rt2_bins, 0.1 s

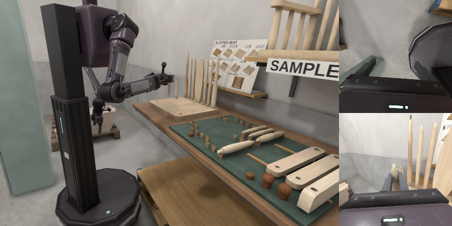R 501 -175 975, 95 30 -6, 30 -95 0, 17. L 188 269 574, -1 23 -97, -29 -93 -22, 110. Base. Camera -567 -951 1162, 77 55 -32, 59 -80 3

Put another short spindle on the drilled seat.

0 133 137 124 131 124 131 255 128 128 128 128 128 128 0 128 128 128
